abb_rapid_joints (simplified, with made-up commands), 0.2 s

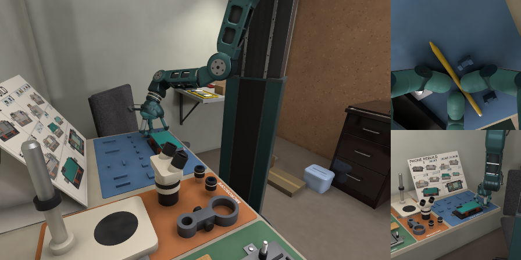R joints 86 6 76 40 -79 92, 172 -331 799, 0 1 -100, -100 9 0, 13, tips 0 -15 136, 13 7 136, -13 7 136. Torso joints 800. Base. Camera 769 213 1160, -80 -46 -38, -50 86 2
MoveAbsJ [86.1,6.4,76.1,40.4,-78.8,92.2], v10, fine, tool0;
g_MoveTo 13.0;
Set_thumb [0.0,-14.7,135.9];
Set_index [12.9,7.4,135.9];
Set_middle [-12.8,7.4,135.8];
Set_torso [799.8];
Set_base [0.0,0.0,0.0];

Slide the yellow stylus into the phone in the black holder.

MoveAbsJ [86.2,6.7,75.4,40.5,-78.7,92.0], v20, fine, tool0;
g_MoveTo 12.3;
Set_thumb [0.0,-13.7,136.9];
Set_index [11.8,6.9,136.8];
Set_middle [-11.8,6.9,136.9];
